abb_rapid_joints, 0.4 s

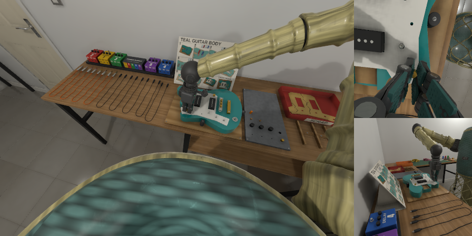R joints 117 26 58 123 -78 -62 -165, 566 3 95, 0 0 -100, -95 31 0, 8. Torso joints 648. Base. Head 7 55. Camera 122 9 635, 57 7 -82, 12 -99 0
MoveAbsJ [117.2,25.8,58.1,122.8,-78.2,-61.7,-164.9], vmax, fine, tool0;
g_MoveTo 7.7;
Set_torso [647.9];
Set_base [0.0,0.0,0.0];
Set_head [6.8,55.0];

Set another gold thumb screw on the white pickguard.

MoveAbsJ [116.4,25.1,57.6,122.4,-79.1,-60.8,-164.3], vmax, fine, tool0;
g_MoveTo 0.0;
Set_head [6.8,54.9];
